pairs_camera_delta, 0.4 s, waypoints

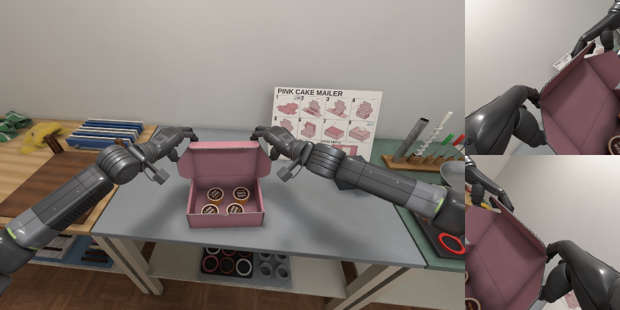R 88 -19 660, -35 27 90, -46 -88 9, 54, tips 15 11 124, 23 80 125, 6 81 125, -10 40 66, -21 39 59. L -139 -17 654, 32 25 91, -43 90 -10, 54, tips 15 -12 125, 24 -81 126, 6 -81 126, -10 -40 66, -21 -39 60. Base. Head -3 39. Camera 1381, 0 -75 -67

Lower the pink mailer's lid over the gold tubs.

R: position x=-6 y=+0 z=+2 rotation rx=-0.6 ry=-0.4 rz=-1.0 grip=-2 thumb thumb_x=+0 thumb_y=+2 thumb_z=+0 index index_x=+0 index_y=+1 index_z=+0 middle middle_x=+0 middle_y=-1 middle_z=+0 ring ring_x=+0 ring_y=+0 ring_z=+0 little little_x=+0 little_y=+0 little_z=+0 | L: position x=+6 y=+0 z=+2 rotation rx=-0.5 ry=+0.3 rz=+1.0 grip=-2 thumb thumb_x=+0 thumb_y=-2 thumb_z=+0 middle middle_x=+0 middle_y=+1 middle_z=-1 ring ring_x=+0 ring_y=+0 ring_z=+0 little little_x=+0 little_y=+0 little_z=+0 | base forward=+0 left=+0 turn_left=+0.0
